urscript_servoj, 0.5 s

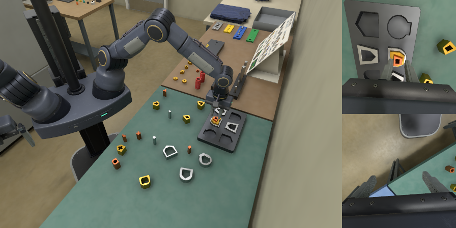R joints -11 1 -11 113 -22 67 9, 352 -272 240, 0 0 -100, 0 100 0, 110. L joints 11 45 -38 74 12 55 77, 489 497 72, 0 0 -100, -87 -49 0, 26. Torso joints 535. Base. Camera 950 -57 807, -58 38 -72, 55 83 -1
servoj([-0.1942, 0.0169, -0.1947, 1.9759, -0.3764, 1.1757, 0.1504]) # right
rq_move(0) # right
servoj([0.1838, 0.7921, -0.6609, 1.2885, 0.2091, 0.9676, 1.3472]) # left
rq_move(194) # left
set_torso([0.535])
set_base([0.000, 0.000, 0.0000])

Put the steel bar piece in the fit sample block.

servoj([-0.0450, 0.5294, -0.7138, 1.8077, 0.0642, 0.7244, 1.2727]) # left
set_base([0.000, 0.000, -0.0004])
